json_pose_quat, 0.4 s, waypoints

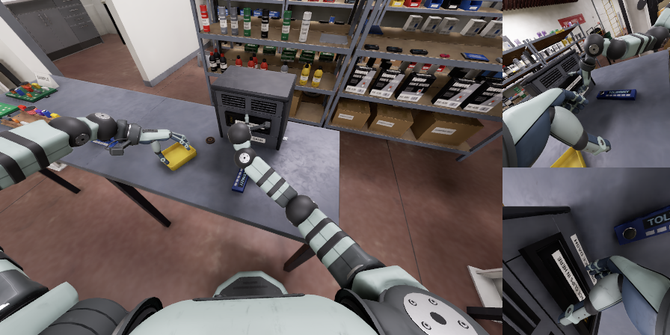R 687 -3 131, 100 -6 -4, -4 0 -100, 81, tips 13 -10 104, 18 87 105, 3 87 106, -11 88 102. L 520 236 152, -16 -39 -91, -56 79 -24, 69, tips 12 2 104, 18 -80 106, 3 -80 105, -10 -81 102. Base. Camera 129 0 570, 61 -2 -79, -4 -100 0
{"right": {"position": [0.687, -0.003, 0.131], "rotation": [0.475, -0.494, 0.525, -0.505], "gripper": 0.081, "thumb": [0.013, -0.010, 0.104], "index": [0.018, 0.087, 0.105], "middle": [0.003, 0.087, 0.106], "ring": [-0.011, 0.088, 0.102]}, "left": {"position": [0.520, 0.236, 0.152], "rotation": [0.134, 0.274, -0.937, 0.169], "gripper": 0.069, "thumb": [0.012, 0.002, 0.104], "index": [0.018, -0.080, 0.106], "middle": [0.003, -0.080, 0.105], "ring": [-0.010, -0.081, 0.102]}, "base": [0.000, 0.000, 0.000]}

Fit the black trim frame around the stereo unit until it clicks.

{"right": {"position": [0.687, -0.002, 0.130], "rotation": [0.474, -0.492, 0.525, -0.507], "gripper": 0.069, "thumb": [0.013, 0.001, 0.105], "index": [0.018, 0.079, 0.106], "middle": [0.003, 0.081, 0.106], "ring": [-0.011, 0.082, 0.102]}, "left": {"rotation": [0.134, 0.274, -0.937, 0.168], "index": [0.018, -0.080, 0.105]}}
